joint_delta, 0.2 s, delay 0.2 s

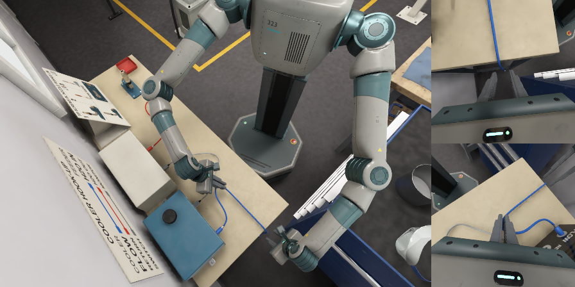R joints 62 26 -78 82 -90 72 -64, 603 -35 883, -18 41 -89, 91 40 0, 6. L joints 57 27 -68 49 -96 79 -96, 689 245 790, -16 -31 -94, -93 36 4, 36. Torso joints 821. Base. Camera 819 123 1862, -35 -26 -90, -45 89 -7

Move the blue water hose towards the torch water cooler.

R500500500501500500501494 L475458490439491463476500 B500500500
